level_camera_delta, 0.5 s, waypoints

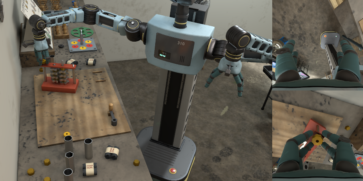R -454 870 1420, 0 100 0, -50 0 87, 22, tips 18 -19 132, 19 19 131, -19 18 131, -19 -19 131. L 397 687 994, 0 100 0, -92 0 40, 112, tips 19 66 131, 19 -66 131, -19 -66 131, -19 66 131. Base. Camera 1051, 4 59 81, 100 -6 0

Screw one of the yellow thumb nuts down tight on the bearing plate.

R501500500501358501491t500506499i500495500m500496500r500504500 L501500500500500500500 B500500500
